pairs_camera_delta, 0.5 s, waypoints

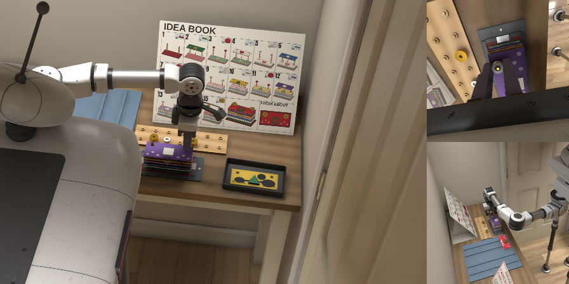R -71 2 1941, -7 72 69, -9 68 -72, 17. Base. Camera 1434, 7 -72 -69

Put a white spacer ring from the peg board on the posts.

position x=+0 y=+1 z=+1 rotation rx=+0.2 ry=-0.6 rz=-0.3 grip=-7 | base forward=+0 left=+0 turn_left=+0.0
